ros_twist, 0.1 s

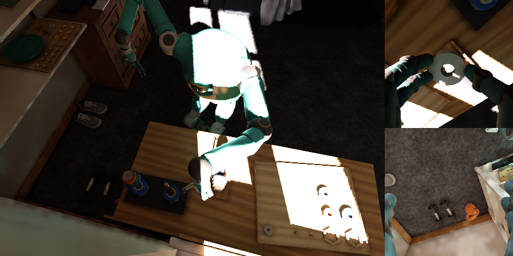R 225 -435 190, 0 -1 -100, 0 100 -1, 126, tips 0 -75 146, 12 74 147, -12 74 147. L 618 317 312, -1 0 -100, -42 -91 0, 36, tips 0 27 145, 12 -26 147, -12 -27 146. Base. Camera 786 435 1181, -37 -30 -88, -56 82 -4

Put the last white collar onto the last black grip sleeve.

right_twist: {linear: {x: 0.000, y: 0.000, z: 0.000}, angular: {x: 0.00, y: 0.00, z: 0.00}}
right_gripper: {position: 0.126}
right_thumb: {thumb_x: 0.000, thumb_y: 0.000, thumb_z: 0.000}
right_index: {index_x: 0.000, index_y: 0.000, index_z: 0.000}
right_middle: {middle_x: 0.000, middle_y: 0.000, middle_z: 0.000}
left_twist: {linear: {x: 0.000, y: 0.000, z: 0.000}, angular: {x: 0.00, y: 0.00, z: 0.00}}
left_gripper: {position: 0.021}
left_thumb: {thumb_x: 0.000, thumb_y: 0.000, thumb_z: 0.000}
left_index: {index_x: 0.000, index_y: 0.000, index_z: 0.000}
left_middle: {middle_x: 0.000, middle_y: 0.000, middle_z: 0.000}
cmd_vel: {linear: {x: 0.057, y: -0.154}, angular: {z: 0.00}}
